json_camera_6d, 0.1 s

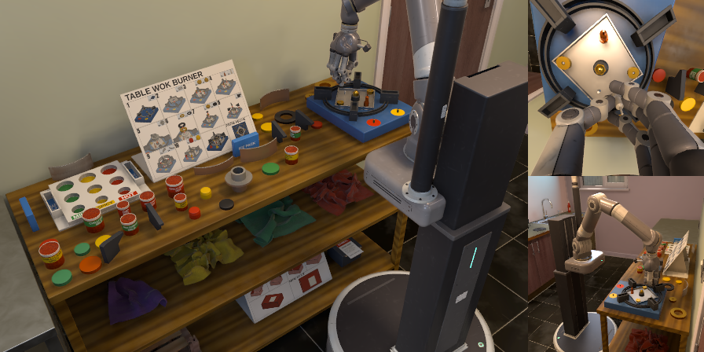R 297 -375 1914, -4 84 55, -77 32 -55, 7, tips 0 -12 175, 30 -2 173, 0 18 179, -30 -5 174. Base. Camera 1010, -4 -80 -60
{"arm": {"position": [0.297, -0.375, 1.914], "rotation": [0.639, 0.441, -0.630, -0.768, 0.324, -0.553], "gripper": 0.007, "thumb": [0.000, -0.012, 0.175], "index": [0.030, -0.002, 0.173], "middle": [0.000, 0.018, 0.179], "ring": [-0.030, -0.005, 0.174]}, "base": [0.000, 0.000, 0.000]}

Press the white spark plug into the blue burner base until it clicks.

{"arm": {"position": [0.315, -0.381, 1.946], "rotation": [0.570, 0.475, -0.670, -0.820, 0.284, -0.496], "gripper": 0.000, "thumb": [0.000, 0.000, 0.170], "index": [0.030, -0.002, 0.173], "middle": [0.000, -0.004, 0.170], "ring": [-0.030, -0.004, 0.174]}, "base": [0.000, 0.000, -0.001]}
